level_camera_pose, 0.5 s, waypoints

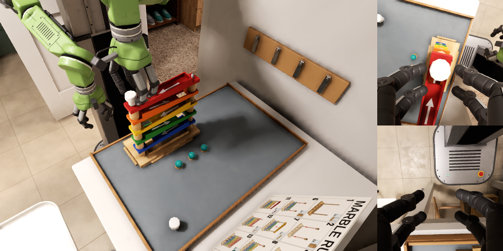R -291 635 556, -5 100 7, 79 0 62, 44, tips 18 -30 146, 18 30 147, -18 30 146, -18 -30 147. L -109 399 444, 0 100 0, -77 0 64, 39, tips 18 27 146, 18 -27 147, -18 -27 147, -18 26 147. Base. Camera 1446, 4 76 65, 100 -6 0
R427659389495600507579500562044t500500500i500500500m500500500r500500500 L473600361500600500423500564039t500500500i500500500m500500500r500500500 B500500500

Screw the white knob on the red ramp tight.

L469600362500600500401500486010t500487500i500515498m500514499r500486499
